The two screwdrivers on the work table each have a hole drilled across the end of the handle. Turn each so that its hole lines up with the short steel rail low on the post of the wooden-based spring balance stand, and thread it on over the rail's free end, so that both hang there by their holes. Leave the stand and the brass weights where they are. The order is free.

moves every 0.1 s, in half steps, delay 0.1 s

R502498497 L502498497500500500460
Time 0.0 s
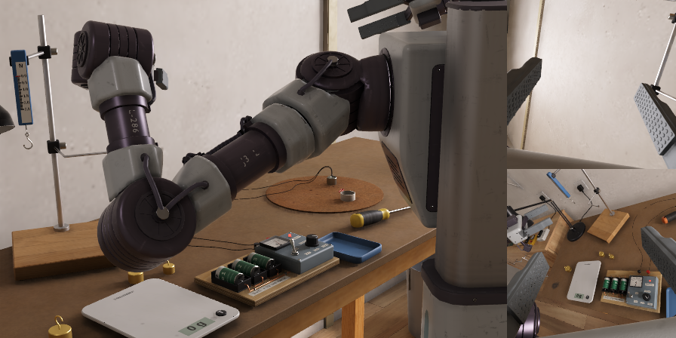C516 R544532580408534517529535589104e661518599 L448552559501529596400499502104e468578457

R504498501 L512504504498504499460
R507498507500502500500 L525512513498508496460
R514500518500506500500 L546526525496516495460
R523500529500510500500 L565536537494522491460
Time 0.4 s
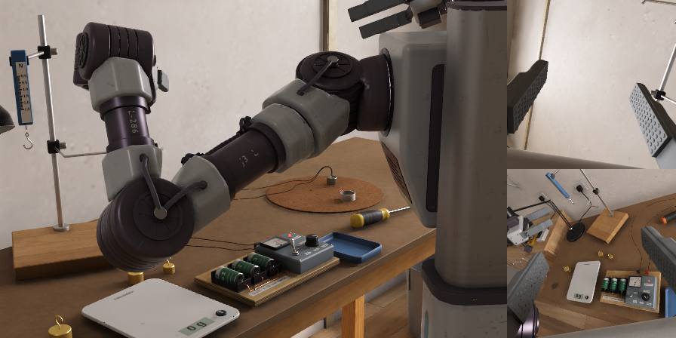C516 R545532582408535518531535589104e663518599 L452555562507530595400501507082e467579458

R531498539500514500500 L581546546493526490463
R538498550500518500500 L589552551491530489500
R545498557502520501500 L592556554491532489500e474520543
R550498561502522501500 L593556552491534486500e472518546
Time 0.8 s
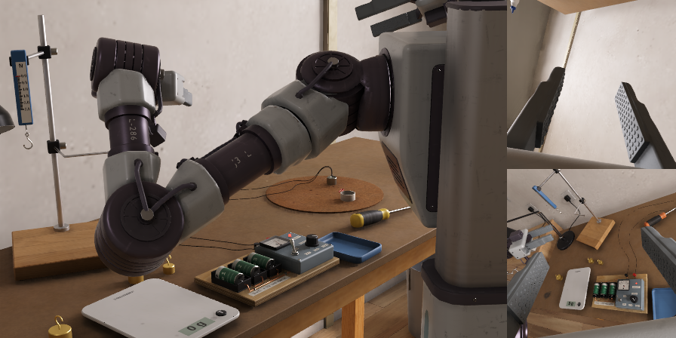C516 R552532592410534528540535585104e669520596 L468565572527534590404509526046e463582464

R558500564500522500500 L596556552491534486500e469514549
R563500563500524500500 L594556550491534486500e469508549
R569498562500524500500 L593554549491532489500e466504554
R572498561500526500500 L591554551491532489500e464496558
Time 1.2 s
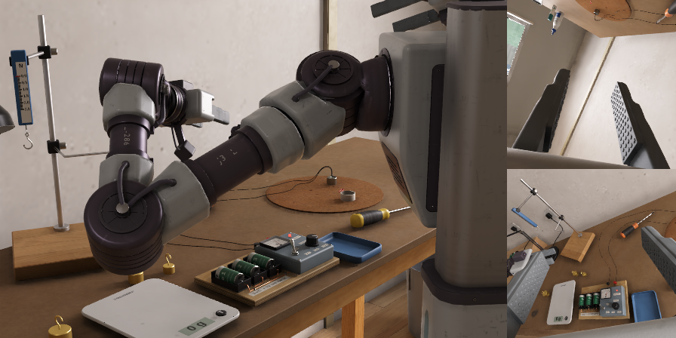C516 R564532604416534542553535577104e679523592 L487576582550536579413520546045e457584475

R572500557500526500500 L590556550490530493500e461488565
R570498553500524500500 L587556550491528496500e459480571
R569500547500522500500 L585556549491524499500e457472577
R567498541500520500500 L587556550492524501500e454458588
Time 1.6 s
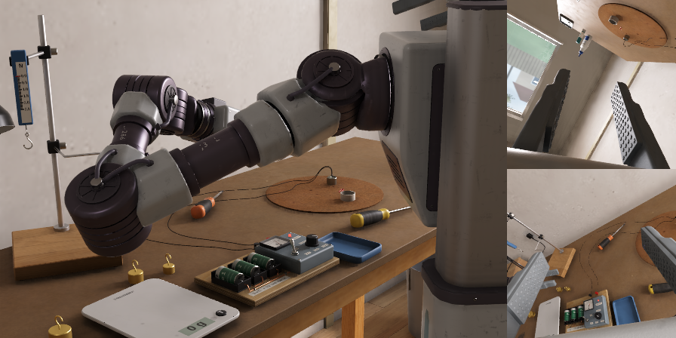C516 R577532615424534555565535568104e688525586 L504588593566539565425527560045e449581488

R560498533500518500500 L586556552493522507500e449426599
R550498526500516500500 L581556551492518511500e449384616
R540500519500512500500 L580562553491516516500e455356638
R529498511500508500500 L579562552493514520500e479356667
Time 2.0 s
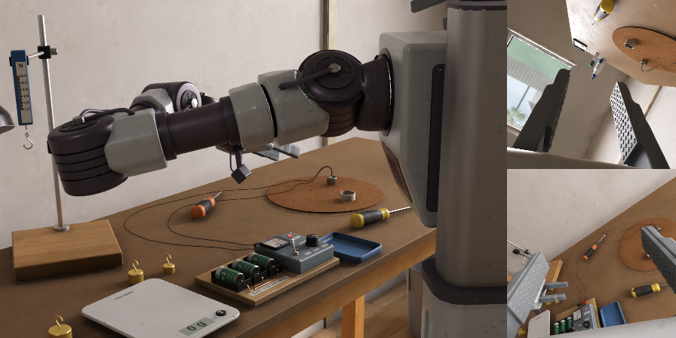C516 R587532621430534563572535560104e693526582 L521599603571547552432526569045e439561511

R518498506 L579564554494512523500e503390682
R509498501 L579562554494510525500e526436679
L582562554496510526500e546470676
L578558556496510529500e560484666
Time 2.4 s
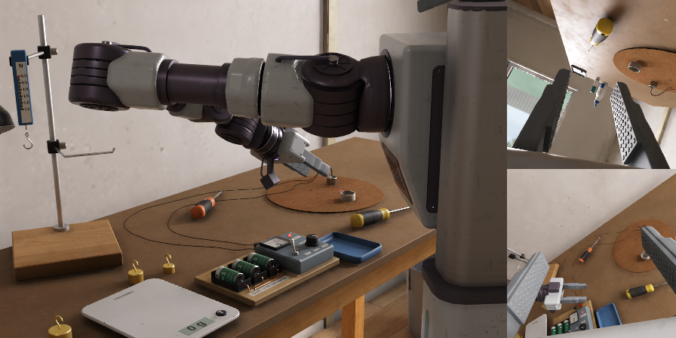C516 R590532623431535564573535559104e694527580 L536612614566561544434518573045e443545545

L578560556498510530500e578486662
L576560555498508530500
L575558554498508530500
L570554550496506529500
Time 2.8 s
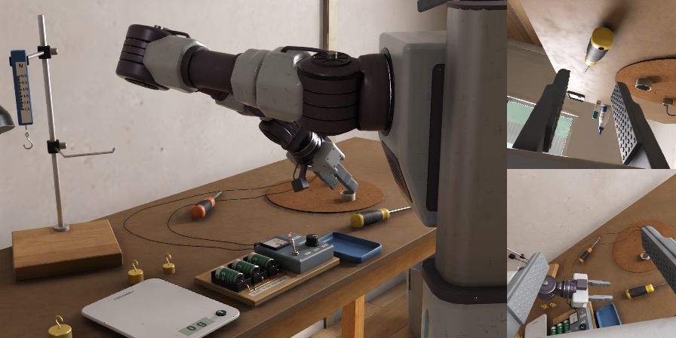C516 R590532623431535564573535559104e694526580 L551624625555574538437507577045e460542575

L557542544495506524500
L544532532497504518500
L524518518499502512500
L511508505
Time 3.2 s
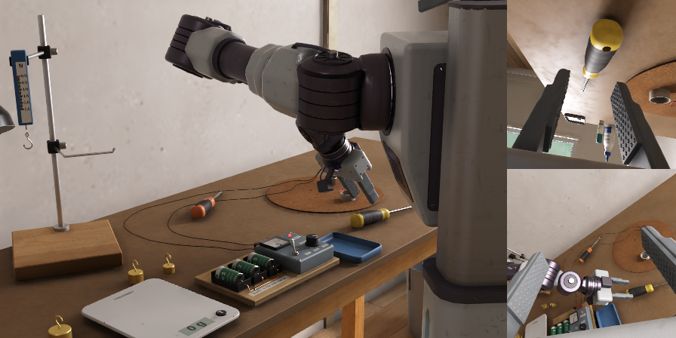C516 R590532623431535564573535559104e694526580 L560632632546582535439501579045e476541589

hold
hold
hold
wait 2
L497498498
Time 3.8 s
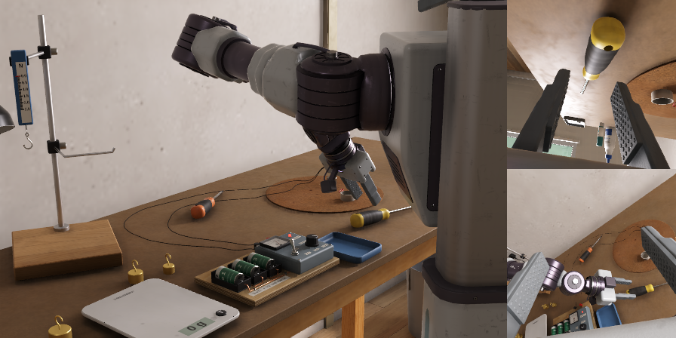C516 R590532623431534564573535559104e694526580 L561632632545582535439500579045e477541590

R499498494
hold
L500498497
hold
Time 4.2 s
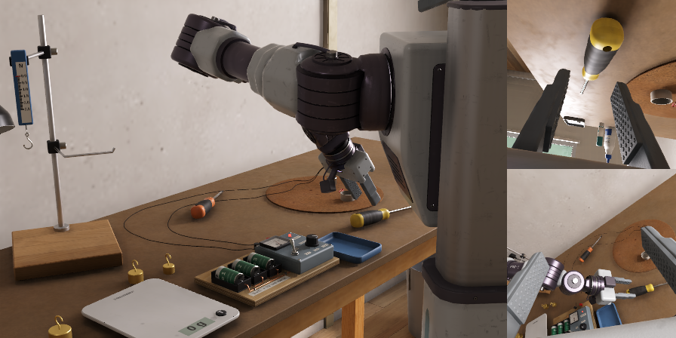C516 R590532622431534564573535559104e695526580 L560632632545582535439500579045e477541590

hold
L497510498
L494522498
L491538496
L491544499501498498500e499530502
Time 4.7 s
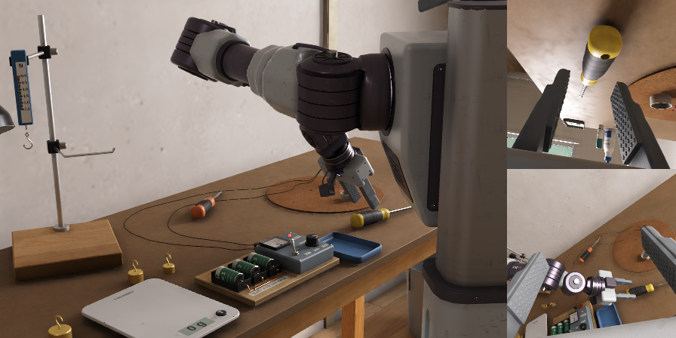C516 R590532622431534564573535559104e695526580 L559636632545582535439500579045e476544590

L494542498
L498536499
L500526497
L500520497
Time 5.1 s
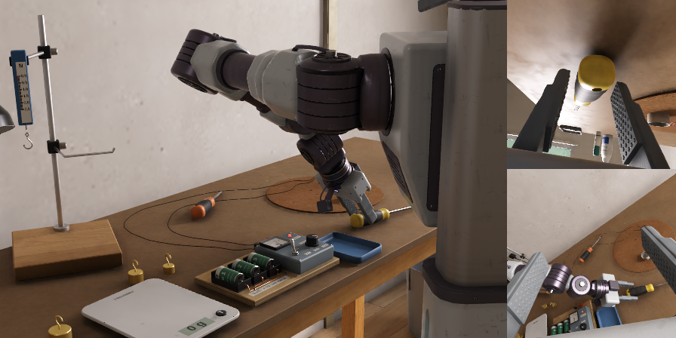C516 R590532622431535564573535559104e694526580 L558644632545582536438500579045e477549590

L501510498
hold
hold
L498498499500500500460
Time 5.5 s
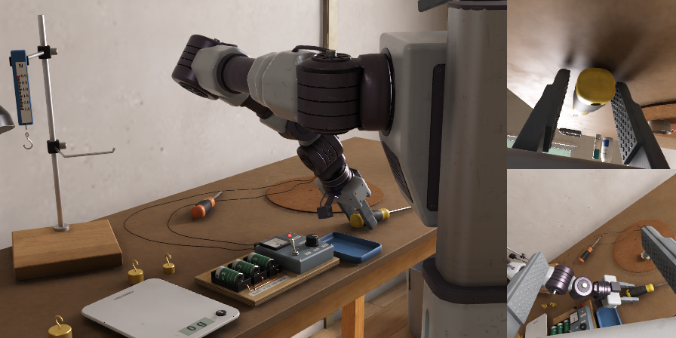C516 R590532622431534564573535559104e694526580 L559645632545582536438500578045e477550590

L498498499500500500460
L498498499500500500460
L501498498500500500464
hold
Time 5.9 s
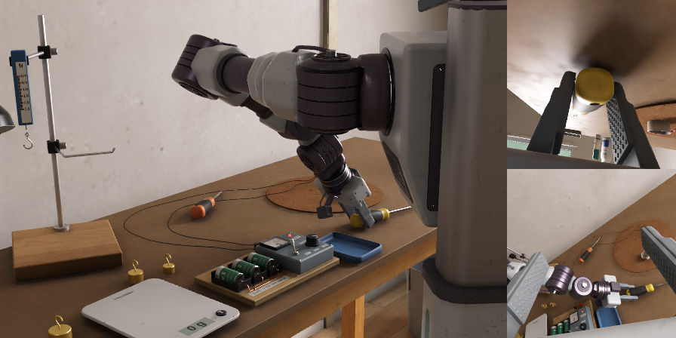C516 R590532622431534564573535559104e694526580 L559645632545582535438500579033e477550590

hold
hold
hold
hold
L498478499
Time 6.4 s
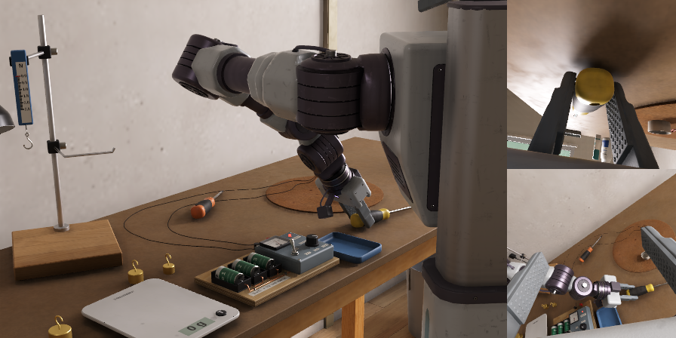C516 R590532622431535564573535559104e694526580 L559645632545582535438500578032e477550590

L498456499
L496430502500498493500
L492418501498496486500
R498498496 L484428506493492475500
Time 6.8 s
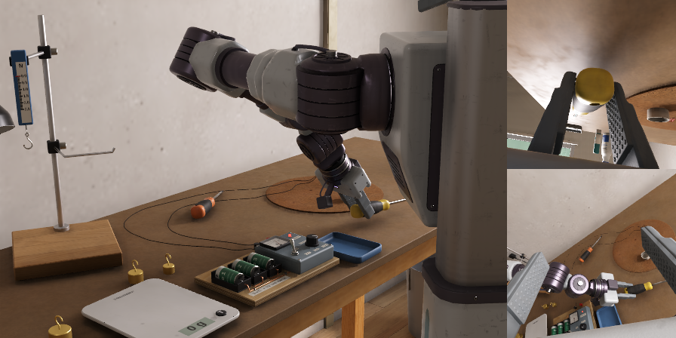C516 R590532622431534564573535559104e695526580 L558636632547581536437502578032e473544587

L477446508492490467500
L472460512491490461500e446522449
L472462512492490460500e449524448
L473460513491488461500e455522453
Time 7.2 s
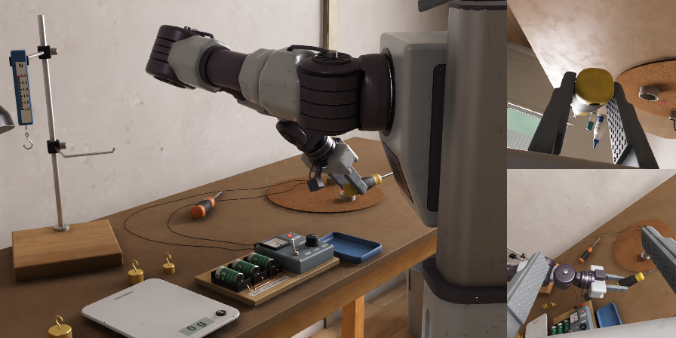C516 R590532622431535564573535559104e694527580 L553625634564569534435523573032e462546577

L473460513491488461500
L473462513489488460500
L472462512489488460500
L471458513491488461500
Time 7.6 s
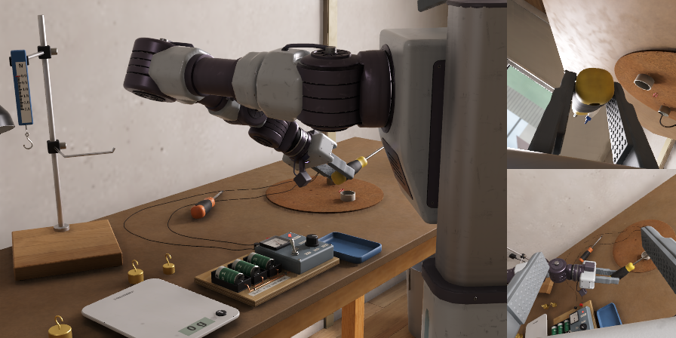C516 R590532622431534564573535559104e695526580 L548618637575555535438543566032e455551568

L471460513491488461500
L471458513492488460500
L471460513492488460500
L471458513491488461500
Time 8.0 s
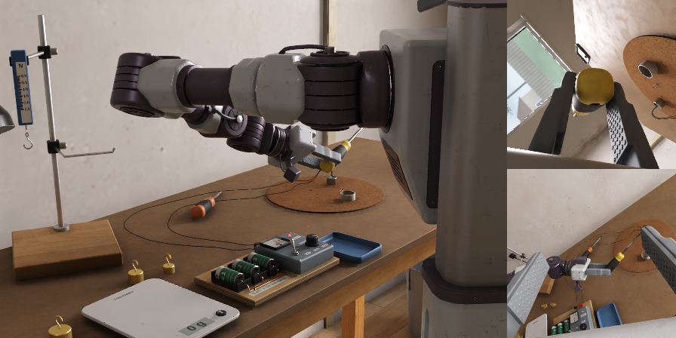C516 R590532622431535564573535559104e695526580 L542610640585536539447562557032e451556562

L470458515491488461500
L470458515491488461500
L468460514491488461500
L467458515492488460500
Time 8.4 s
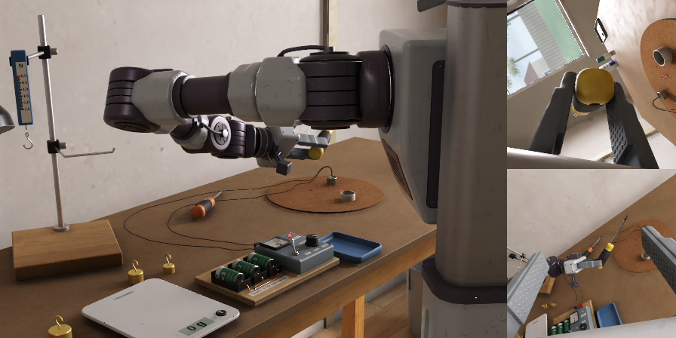C516 R590532622431535564573535559104e695526580 L536602643588517544461578549032e449561557

L465458514492488460500
L467458515492488460500
L465458514491488461500
L465458514491488461500
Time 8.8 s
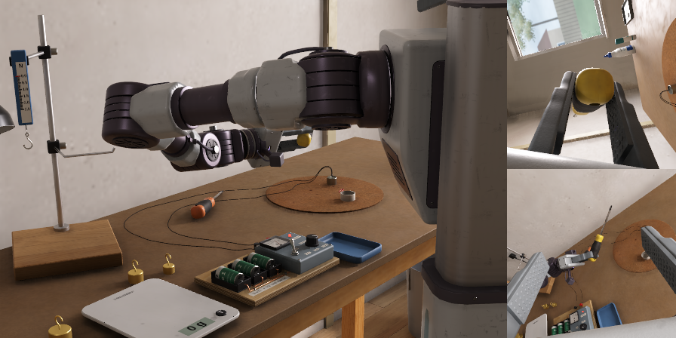C516 R589532622431535564573535559104e695526580 L529595647586496551480589541032e449567554

L465458514491488461500e504526501
L464458516492488460500
L464460516492490460500
L461460516491488461500
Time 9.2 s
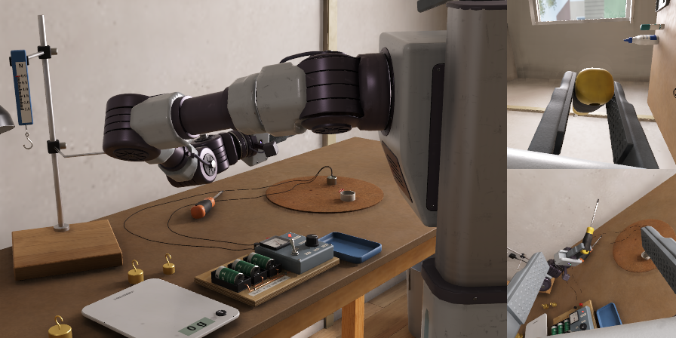C516 R589532622431535564573535559104e694526580 L522587650578478558501594533032e449572553

L462460515491488461500
L461460514491488461500
L461462514491488461500
L460464515491488461500
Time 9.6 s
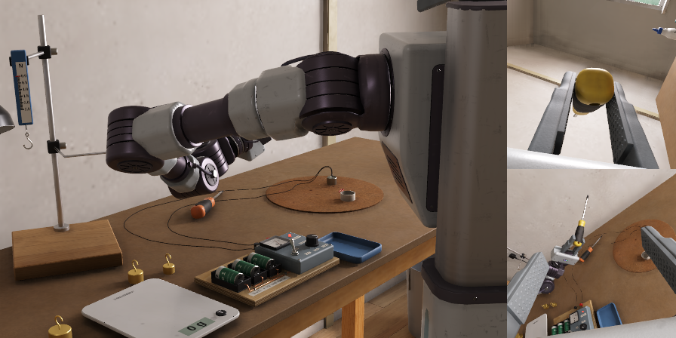C516 R589532622431535564573535559104e694526580 L514580653566464566524593527032e450577552

L460462515491488461500
L461464514492488463500
L461464514492488463500
L460466515491488461500
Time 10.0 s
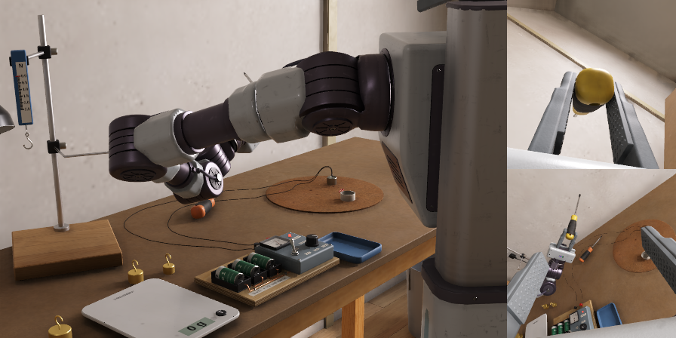C516 R589532622431535564573535559104e694526580 L504572657547452574548584524032e451580551

L458464514491488461500
L458466514491488461500
L458466514491488461500e504502508
L458466514491488461500e505498511
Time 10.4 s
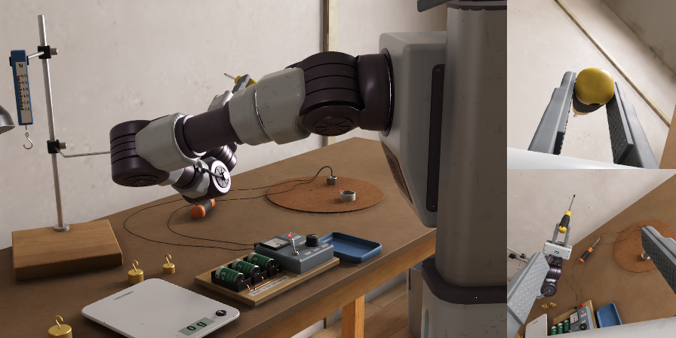C516 R589532622431535564573535559104e694526580 L497566660529448580565572523032e451581552

L459468512492488463500
L460470511491488464500
L463474510492490467500
L473476507494492474500
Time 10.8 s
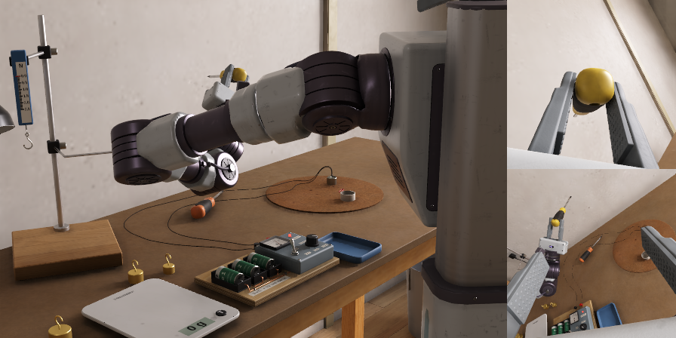C516 R589532622431535564573535559104e694526580 L488561663510449585579556524032e451580552

L481482506497494480500
L490490503
hold
hold
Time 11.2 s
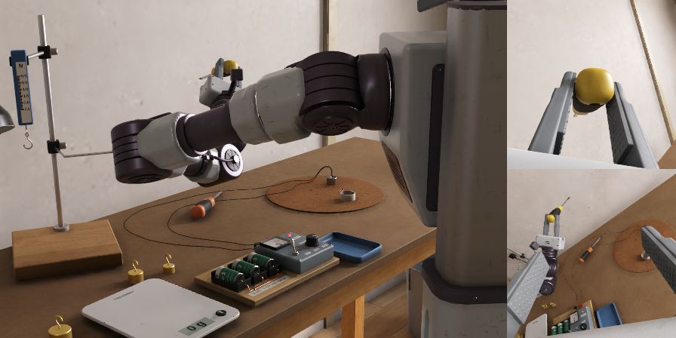C516 R590532622431535564573535559104e694526580 L485559665501450587585547526032e452580553

hold
hold
L502496497
L505496496
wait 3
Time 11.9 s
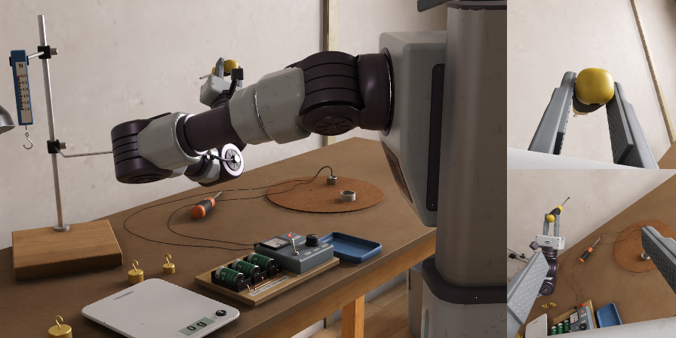C516 R589532622431535564573535559104e694526580 L485558664501450587585547526032e452580553

L497494498499498494500
L493494500498494486500
L486490502496492478500
L483490503497490473500
L478488504496488468500
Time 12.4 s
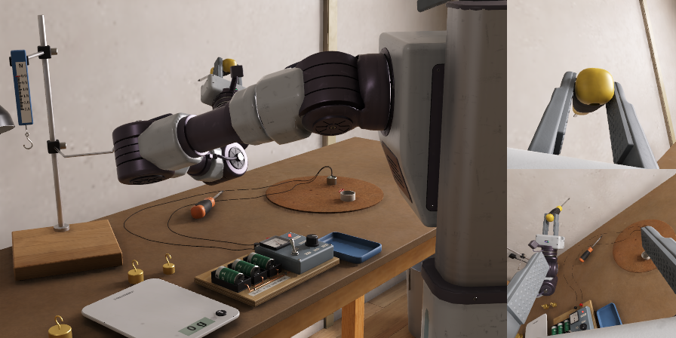C516 R589532622431535564573535559104e694526580 L483558665492452588588538528032e453582555

L478490504495486467500
L475488504494484464500
L475490504494484464500e519506531
L475490504495486462500
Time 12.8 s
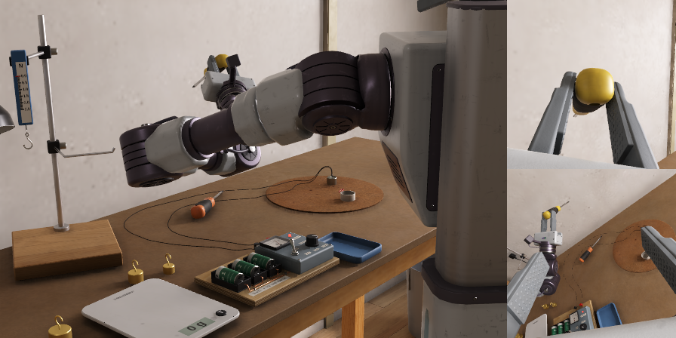C516 R589532622431535564573535559104e694526580 L478556666473460588592518536032e457584559

L476490502494486464500
L477492501494486464500
L479492502494486464500
L479492502495484462500
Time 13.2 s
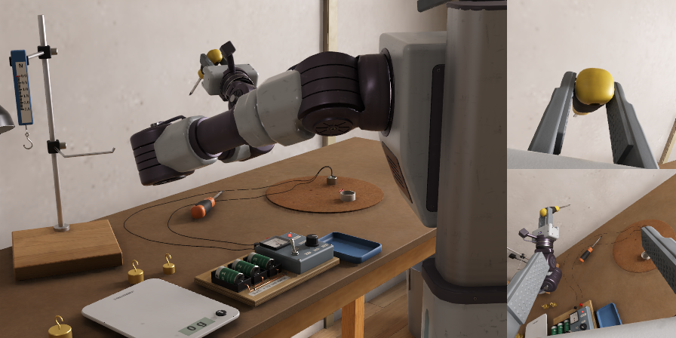C516 R590532622431535564573535559104e694526580 L473555667457473586590497544032e461585565

L477492501495484462500e546518545
L479492502494486464500e553524546
L477494501494486464500e561522549
L480492500494486464500e572518557
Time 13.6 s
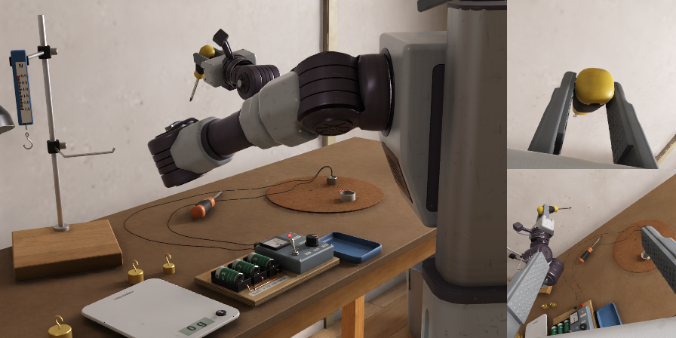C516 R590532622431535564573535559104e694526580 L469554668444490582582477553032e470588574

L484488501496486465500e607534567
L486490499496486468500e654550574
L482496497495484467500e689540579
L477506488496482465500e703508577
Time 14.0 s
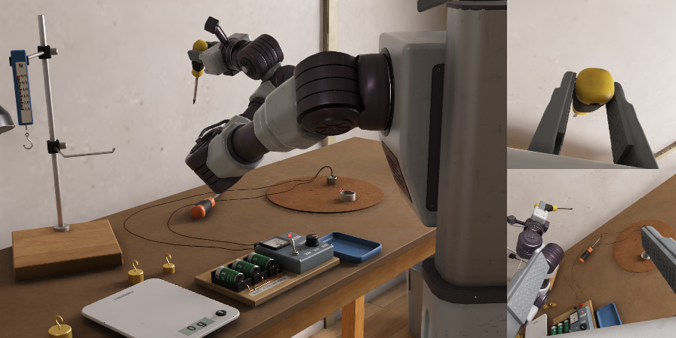C516 R590532622431535564573535559104e694526580 L465552669437507577569461561032e496596587

L475514477494482464500e692470569
L475524463496480465500e666446553
L476530448496478465500e638430540
L475538435496478465500e617426530
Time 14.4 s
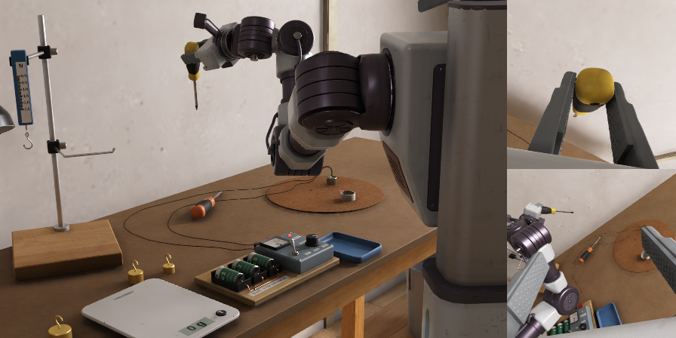C516 R590532622431534564573535559104e694526580 L460556665433526569551449569032e530587598

L474542427495478467500e590424523
L470546422496476465500e570418519
L471548420496476465500e546420515
L472546416496476465500e529416514
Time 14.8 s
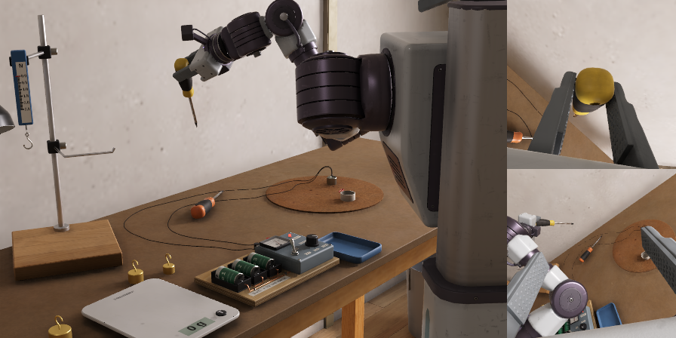C516 R590532622431534564573535559104e694526580 L456565652432544559528441576032e544572602

L474548410495476467500e519410511
L477548402494478464500e511404513
L479548396494478464500e495400511
L481546393494480464500e473398507
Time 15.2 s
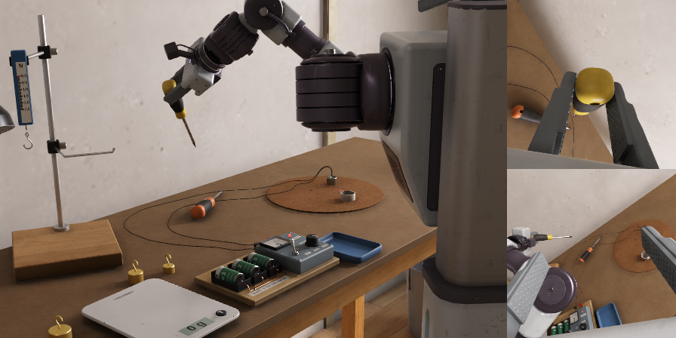C516 R590532622431534564573535559104e694526580 L451575635438562548503440580032e546554604

L482548388494480464500e463394503
L483550387494480464500e448388497
L486550386494480464500e434386489
L486548389494482464500e420394484
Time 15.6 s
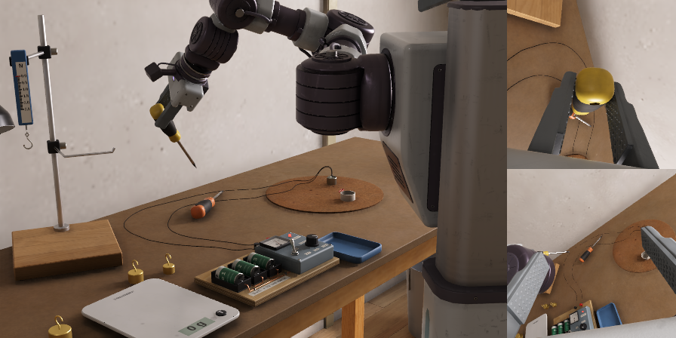C516 R590532622431534564573535559104e694526580 L448585615449577539479445581032e537533604

L487542397493484465500e413404477
L491534417494486471500e421424473
L496524438496490478500e441442475
L498514462499492487500e466464483
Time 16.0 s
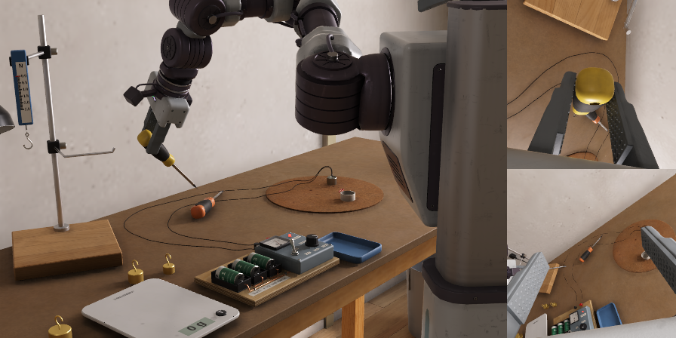C516 R590532622431534564573535559104e694526580 L446593597463588531460455580032e521516599

hold
hold
hold
L500498497
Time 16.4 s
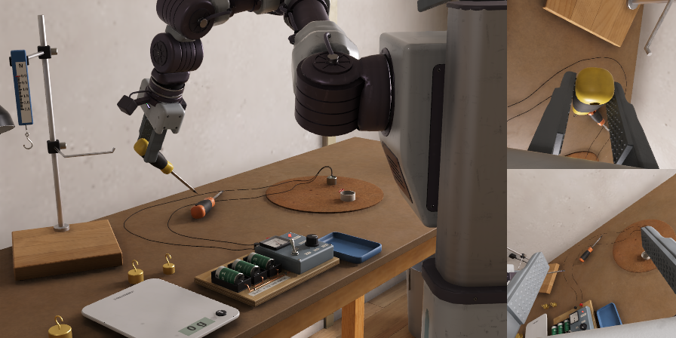C516 R590532622431535564573535559104e694526580 L446594594466589530457457579032e520514598

hold
hold
L498498496
L498500496
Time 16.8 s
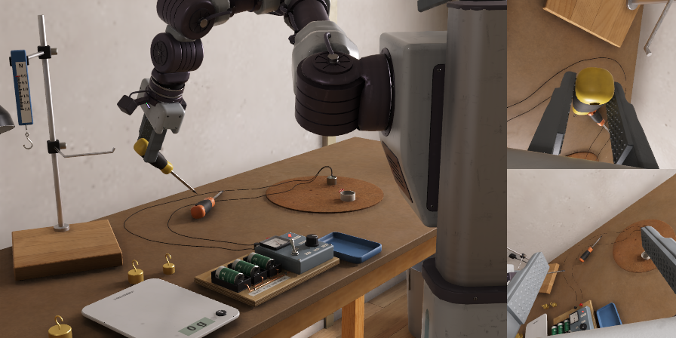C516 R590532622431535564573535559104e694526580 L445594594466589530457457579032e519514598

hold
hold
L500498497
hold
L497496500
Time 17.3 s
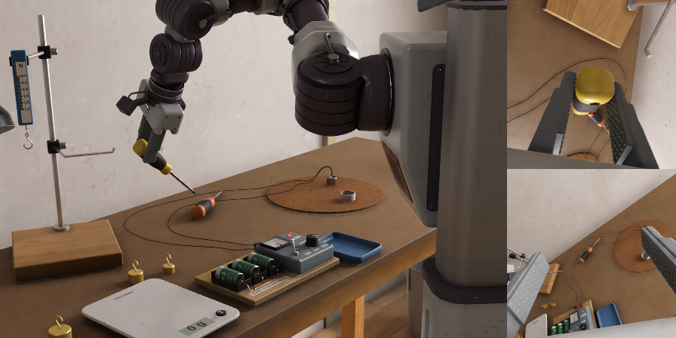C516 R590532622431535564573535559104e694526580 L445594593466589530457457579032e519514598

L491494509e501496498
L483492520e499488494
L474488533500500500500e497486493
L465486542e491494496
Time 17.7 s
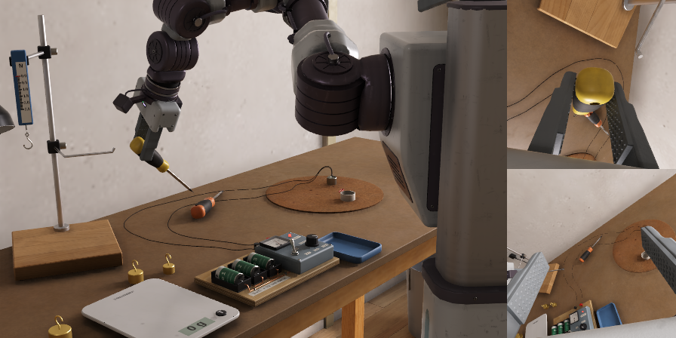C516 R590532622431534564573535559104e694526580 L442593597466589530457457579032e518512597

L464488540e490504500
L467492533500498500500e486508502
L474500519
L481504506
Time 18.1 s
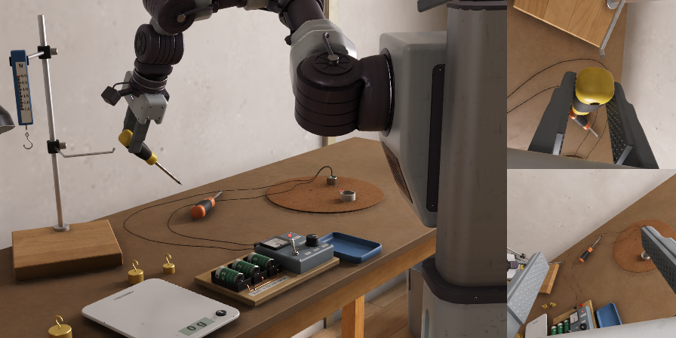C516 R590532622431535564573535559104e694526580 L435592604466590529456458579032e515513597

hold
L497500498
L501498498
hold
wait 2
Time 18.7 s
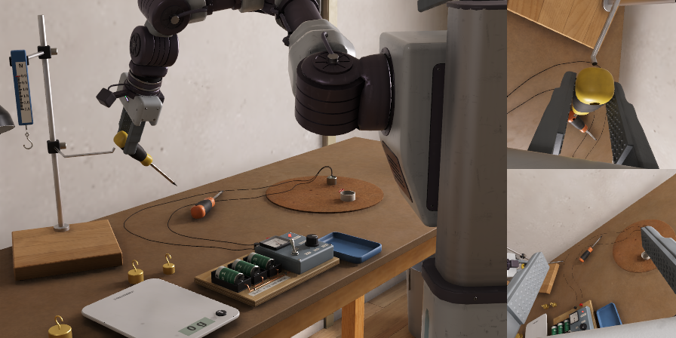C516 R590532622431535564573535559104e694526580 L434593604466589529456457579032e514514597

hold
L503498500
hold
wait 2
L498498496500502500500
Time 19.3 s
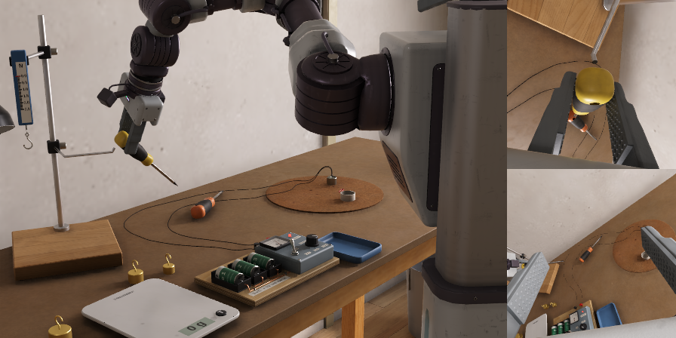C516 R590532622431535564573535559104e694526580 L434593605466589529456457579032e514514597

L496500495
L495502494
L494506495
L494506495502500501500
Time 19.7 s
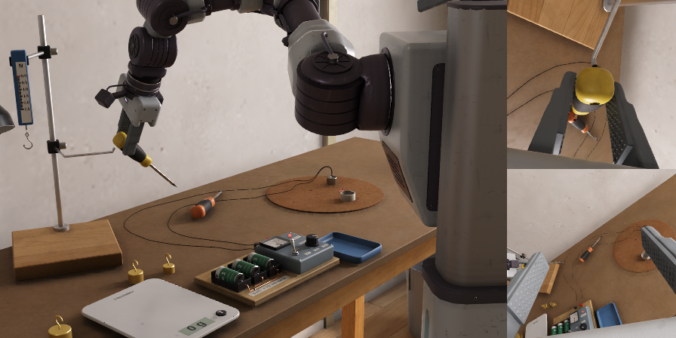C516 R590532622431535564573535559104e694526580 L433594604466589529456458579032e513514597

L494506495
L494506495
L494506495499500502500
L494504495498500503500
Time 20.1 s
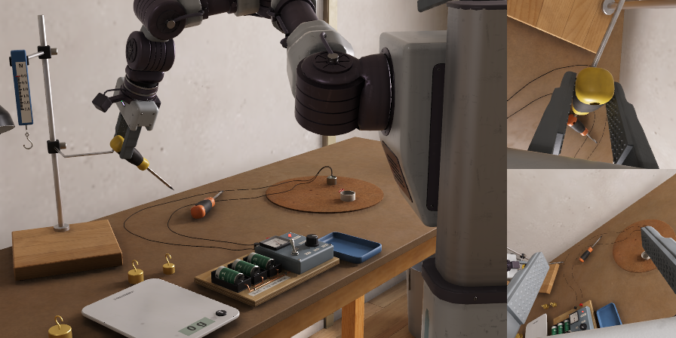C516 R590532622431535564573535559104e694526580 L432596604465589529457457579032e512515597

L494504495499500504500
hold
hold
hold
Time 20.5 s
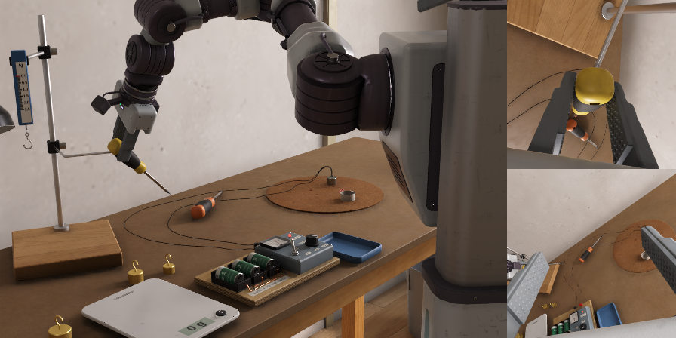C516 R590532622431535564573535559104e694526580 L431596603463589529458457579032e512517598

L498500496498500506500
L495502496496500512500
L494504495494500515500
L494504495494502515500
L493504493485508514500
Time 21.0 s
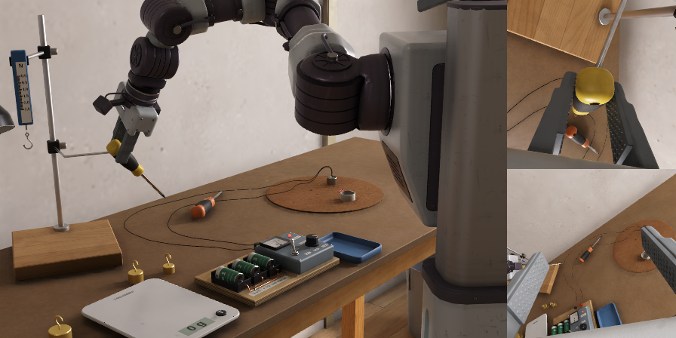C516 R590532622431535564573535559104e694526580 L430597603457586526461456581032e516521600

L493504490473514513500
L494504488467516511500
L494504488466516510500
L494502488467516505500
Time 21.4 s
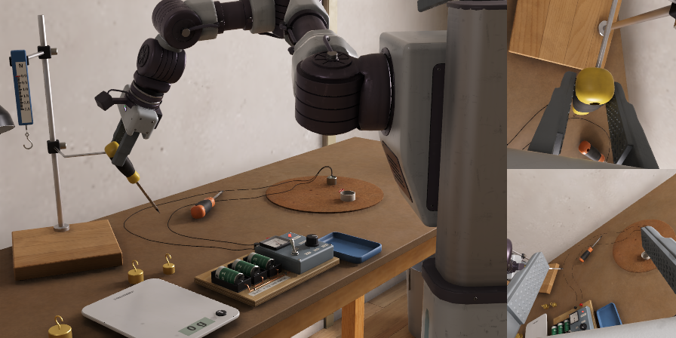C516 R590532622431535564573535559104e694526580 L428598602451586515472468591032e521527603

L494502488468514504500
L494502488469514502500
L492502487467514501500
L492502487468512499500e500514503
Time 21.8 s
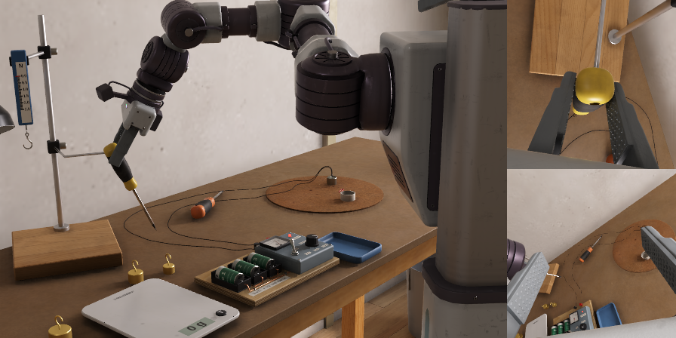C516 R590532622431534564573535559104e694526580 L428599600450586500483489598032e523532604

L492502487468512497500e496512502
L492502487468512497500
L492502487469512495500
L492502487469512495500
